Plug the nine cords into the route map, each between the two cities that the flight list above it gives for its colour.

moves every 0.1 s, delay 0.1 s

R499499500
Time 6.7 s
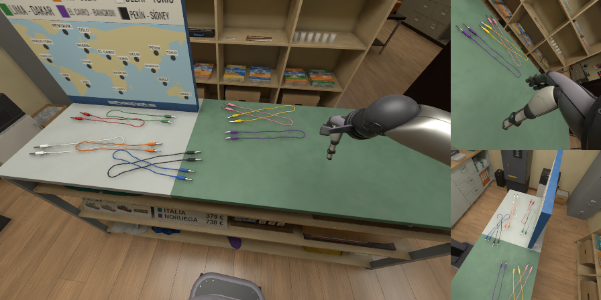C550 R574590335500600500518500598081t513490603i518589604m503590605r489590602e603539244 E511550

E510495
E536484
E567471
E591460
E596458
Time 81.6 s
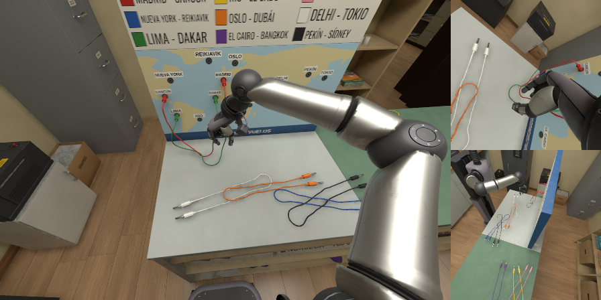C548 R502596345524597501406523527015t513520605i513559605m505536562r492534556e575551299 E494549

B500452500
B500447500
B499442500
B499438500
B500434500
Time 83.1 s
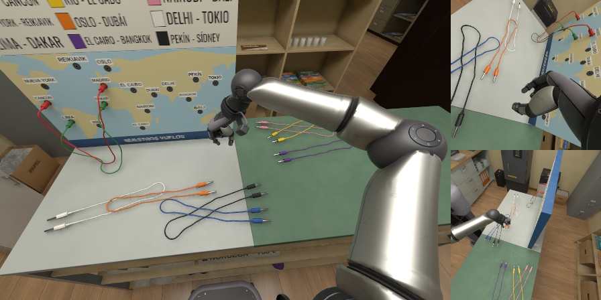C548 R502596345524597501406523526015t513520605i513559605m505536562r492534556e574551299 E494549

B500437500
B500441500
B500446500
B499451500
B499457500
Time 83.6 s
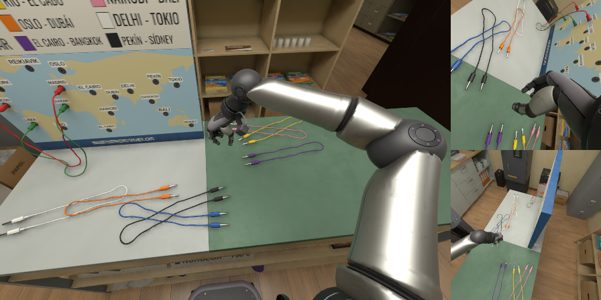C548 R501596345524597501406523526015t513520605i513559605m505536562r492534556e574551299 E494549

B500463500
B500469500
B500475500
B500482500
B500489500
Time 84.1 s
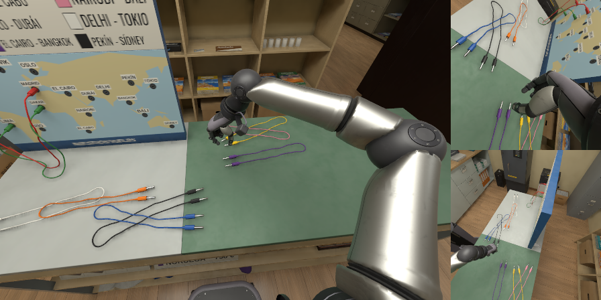C548 R501596345524597501406523526015t513520605i513559605m505536562r492534556e574550299 E494549

hold
hold
hold
R500502499
R501508499e501508500
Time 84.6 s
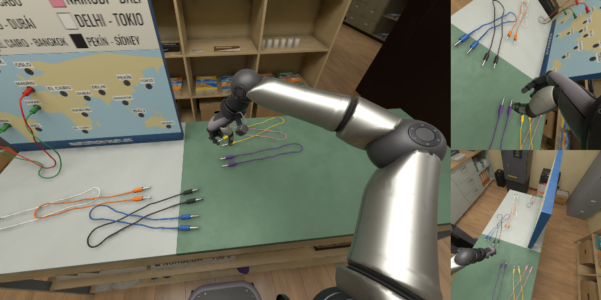C548 R502596345524597501406523526015t513520605i513559605m505536562r492534556e574551299 E494549

R500516499e500516500
R499525499e500525500
R498532499e500530500
R499534499e500532500
R499533499e500532500
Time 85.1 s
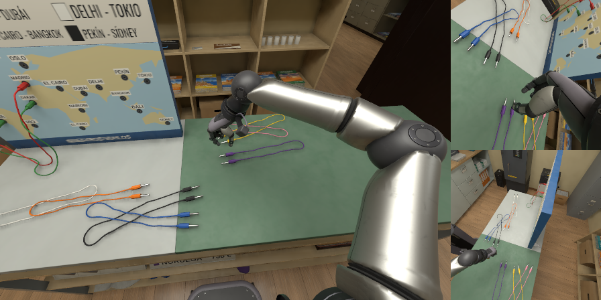C548 R502596345524597501406523527015t513520605i513559605m505536562r492534556e575551299 E494549

R499532499e500532500
R499530499e500531500
R499530499e500531500
R499526499e500530500
R499520499e499525500
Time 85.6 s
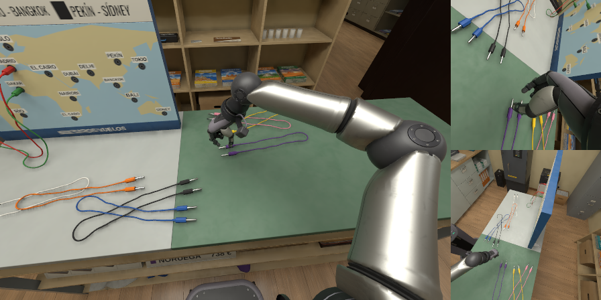C548 R502597345524597501406523527015t513520605i513559605m505536562r492534556e575551299 E494549

hold
hold
hold
hold
R500499505499505503500
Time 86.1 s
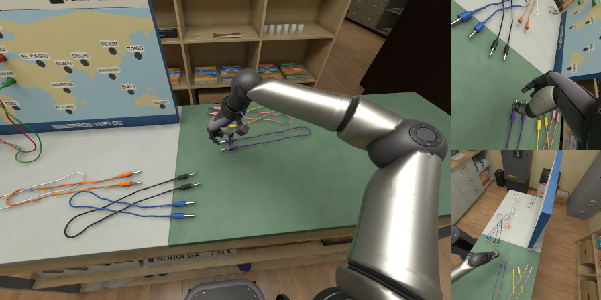C548 R502595345524597501406523526015t513520605i513559605m505536562r492534556e574550299 E494549

R501498511498511507500
R503496521497519512500
R505495529496525516500
R506495537495530520500
R507495543494532522500
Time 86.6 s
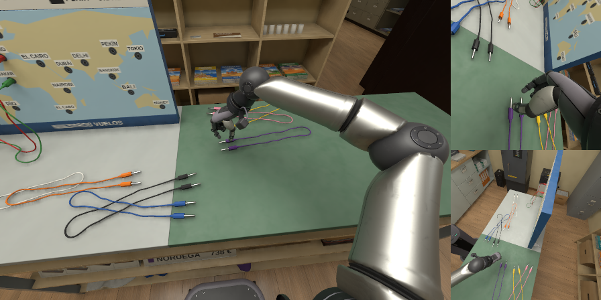C548 R502594351511599494411512544015t513520605i513559605m505536562r492534556e576552298 E494549

R508496547494534523500e503514503
R508496550494535523500e500513504
R507497552493535523500e496514506
R507498553494535523500e493511507
R506501552494535523500e491511508
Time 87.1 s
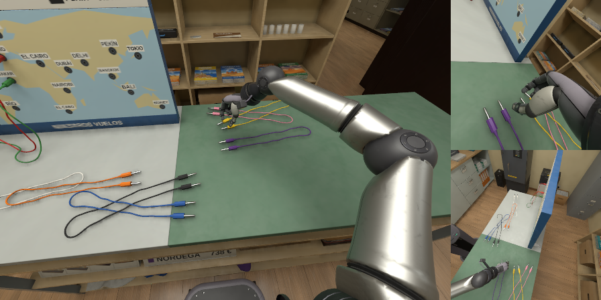C548 R504593370475596488440495580015t513520605i513559605m505536562r492534556e576556299 E494549

R506503552494535522500e489511508
R505506551494535523500
R504509550494535523500
R502514547494536523500
R500518544494535522500
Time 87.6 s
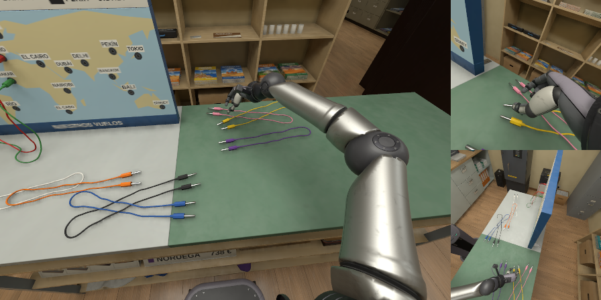C548 R506595391444583499486492599015t513520605i513559605m505536562r492534556e571561303 E494549

R498522536495532520500
R496525529496528518500
R495526519498519512500
R494524512499511507500
R495517506500505503500
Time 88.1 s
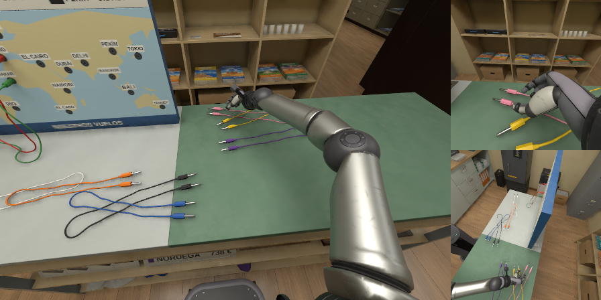C548 R505604405428567518525500597015t513520605i513559605m505536562r492534556e563563306 E494549

hold
hold
R499501499
hold
hold
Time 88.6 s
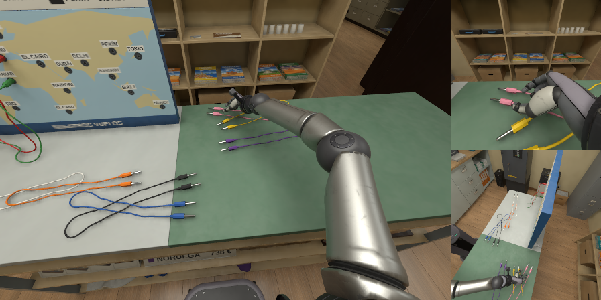C548 R504607406428566521527500596015t513520605i513559605m505536562r492534556e561565307 E494549

hold
R490501503500496499500
R482504507500492499500
R476509510500489499500
R477515509500489500500
R482519506500492500500
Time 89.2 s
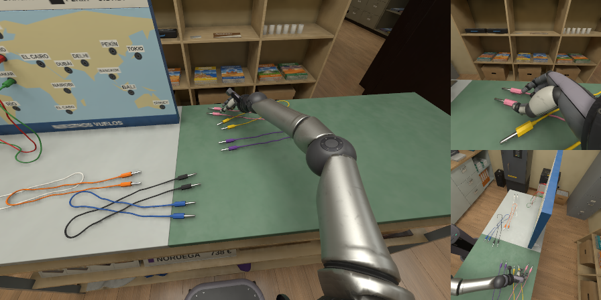C548 R500608408427567516521500598015t513520605i513559605m505536562r492534556e556570309 E494549

R488522503t500502500i500498500
R493520501t500505499i500496499m500500499
R496517500t500502500i500498500m500501500
R498510500t500505499i500496499m500500499
R499506499t500499500i499500500m500500501
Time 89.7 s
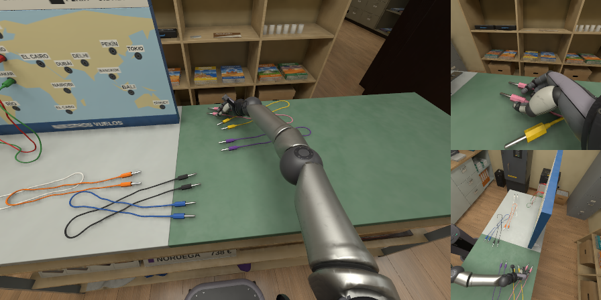C548 R495616409426567511514500599011t513523604i513556605m505537562r492534556e545579310 E494549

Rt500504499i500496499m500499500r500500499
Rt499502501i500499501m500500501r499500500
Ri500498501r500500501
Rt499503501i500498501
Rt499505500i500495500
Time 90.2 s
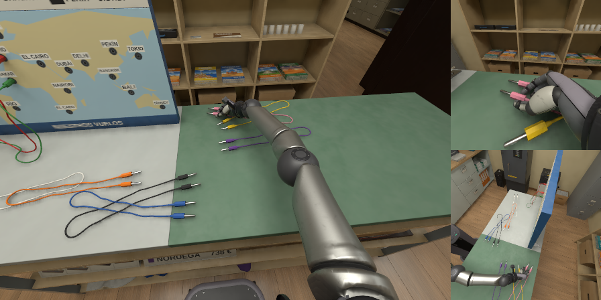C548 R495617410426566511514500599007t514525605i513554605m505536563r491534555e544580310 E494549

Rt499506500i500494500
Ri501493500r500500499
Rt499508498i501492498m500500499
Rt500516495i502485495m500500497r500500497
Rt500521492i503479492
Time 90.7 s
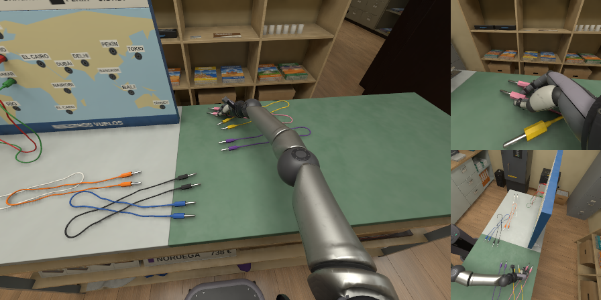C548 R495617410426566511514500599004t514528606i513551607m505537563r492534556e544580310 E494549

Ri503480492m500500497r500500497
Rm500500497
Rr500500498
hold
Rm500500497r500500498
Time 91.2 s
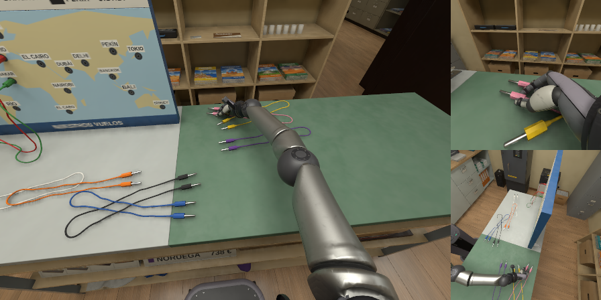C548 R495617410426566511514500599002t514529605i513551606m505537558r492534552e544580310 E494549

hold
R499500499r500500498
R499496497m500500498r500501498
R500490494
R500479488
R501467481t501515496i502485495m500501498r500501498e540471496
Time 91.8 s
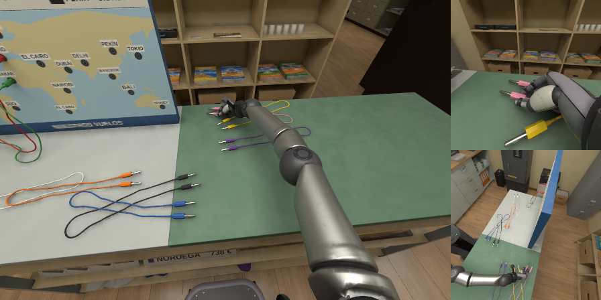C548 R495617409426567511514500599002t513529605i513551606m506537554r492535549e546579310 E494549

R501459470498502504500t501511497i501489496
R502455460496504508500t502511497m500501500r500501499
R500455454492507515500t502513496i502487496
R499457452488510521500t502515495i502485495
R497460454485512526500t502516495i503484495e531452476
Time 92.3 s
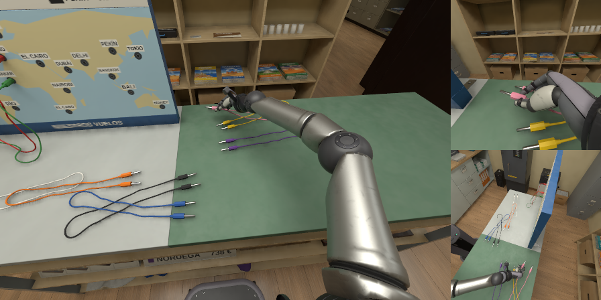C548 R495601398422562512518504598003t513529606i513551606m506538553r492536547e563563306 E494549

R496461457484512528500t502518494i503482494m500500499
R493464459484511528500t503519493i504481493
R490466460484510528500t503520492i503480492e495442474
R489468462483510528500e481437472
R489469464482510528500t502519493e478442471
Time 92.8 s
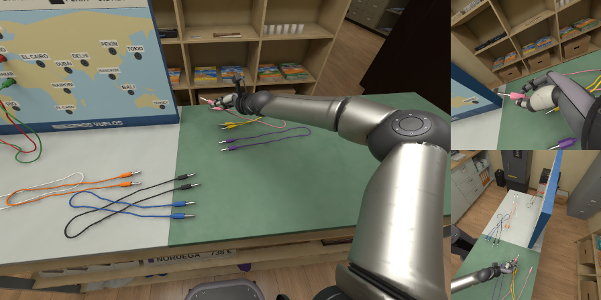C548 R493586382407534516526531591002t512530605i517551607m506538553r492536547e571543297 E494549

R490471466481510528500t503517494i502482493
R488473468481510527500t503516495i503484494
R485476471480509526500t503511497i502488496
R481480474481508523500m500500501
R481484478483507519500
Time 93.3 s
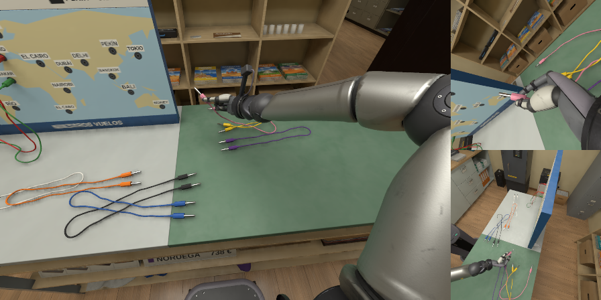C548 R488573370403502524520561576003t511529605i514551606m506538552r492536547e565525287 E494549

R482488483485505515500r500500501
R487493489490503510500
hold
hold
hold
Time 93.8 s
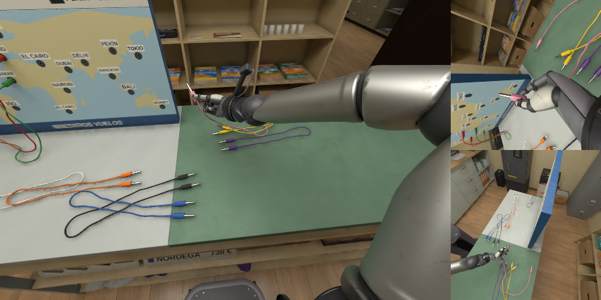C548 R483569364406488532511577562000t512533604i514546605m506538553r492536548e563522285 E494549

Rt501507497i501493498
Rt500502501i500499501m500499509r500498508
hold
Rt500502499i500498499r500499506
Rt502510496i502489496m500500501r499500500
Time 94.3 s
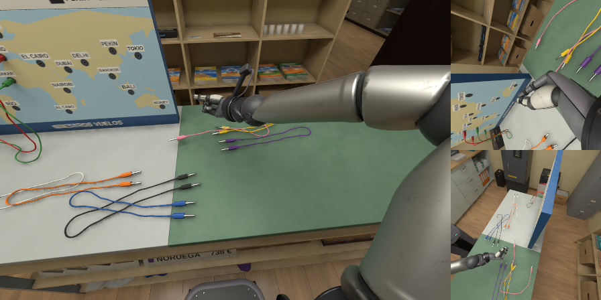C548 R483569364406487532511578562000t512535605i514545606m506537560r492534554e564522285 E494549

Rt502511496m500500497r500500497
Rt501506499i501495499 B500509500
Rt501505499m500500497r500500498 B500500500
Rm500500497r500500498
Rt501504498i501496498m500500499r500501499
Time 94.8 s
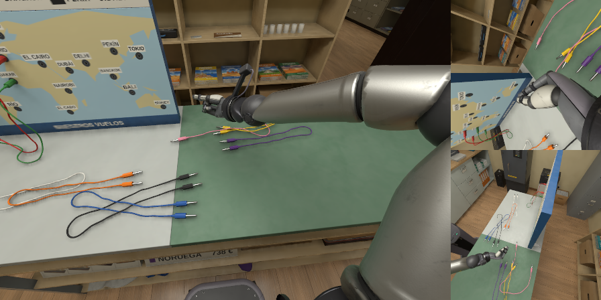C548 R483569364406488532511578562000t512535605i514544606m506537559r492534552e564522285 E494549

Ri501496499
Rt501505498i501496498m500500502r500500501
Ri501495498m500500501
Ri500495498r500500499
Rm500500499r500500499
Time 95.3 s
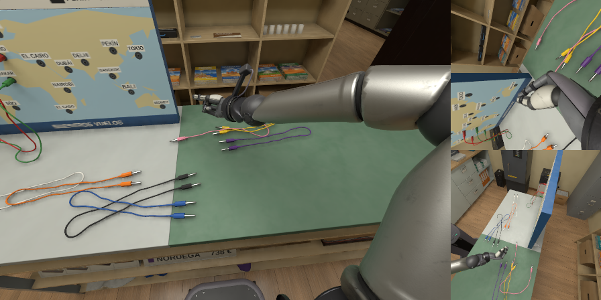C548 R483569364406488532511578562000t512535604i515544605m506537559r492534552e564522285 E494549

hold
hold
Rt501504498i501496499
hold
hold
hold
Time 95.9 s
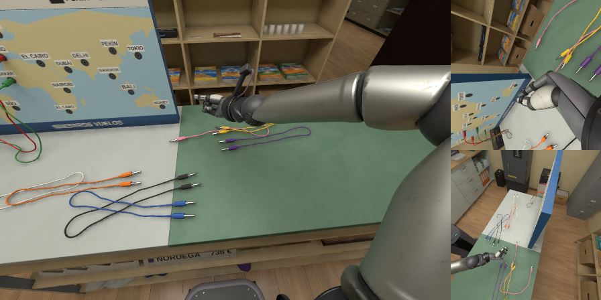C548 R483569364406487532511578562000t512535604i515544606m506537558r492534551e564522285 E494549

hold
R499500495503497497500t501503499i501497499
R499502491506494494500t500497500i499503500m500500501r500500501
R498505491511489489500t500488501i499512501m500500503r500499503
R496508494516484484500t500484500i498517500m499500505r500499504
R493512499520480480500
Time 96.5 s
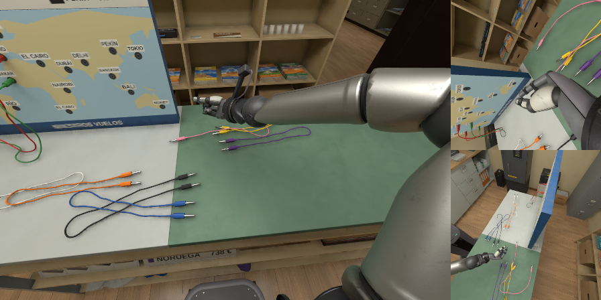C548 R482570361403492524511572568002t512529604i514550606m506537559r492534553e565523285 E494549

R492514505523479478500i499507500m500500502
R493516511524479477500i499502500
R494518516525479477500t500499500
R494521517524478477500
R491524517524477477500t500501501
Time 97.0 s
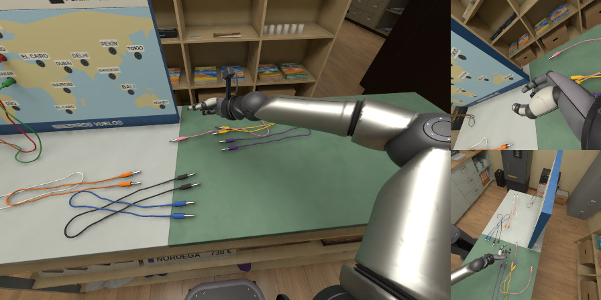C548 R479577363402520497506545589018t512518604i513560606m505537562r492533555e576544295 E494549

R488527516524477477500
R485530515524476477500t500501500
R483535515524477476500
R482539513524477477500
R483541511522479479500
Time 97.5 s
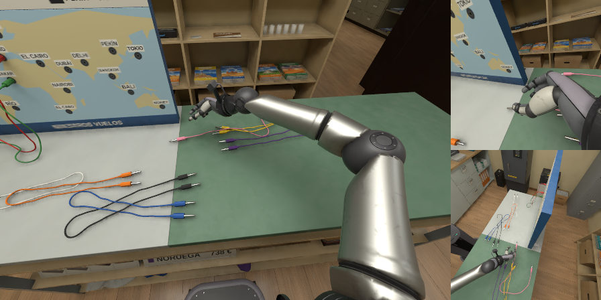C548 R474590369418553480486516598016t512519604i513560606m506537562r492533555e570560303 E494549

R484541507519482482500
R488536504513488487500
R490530501508493493500e487514505
R494519499e495512502
hold
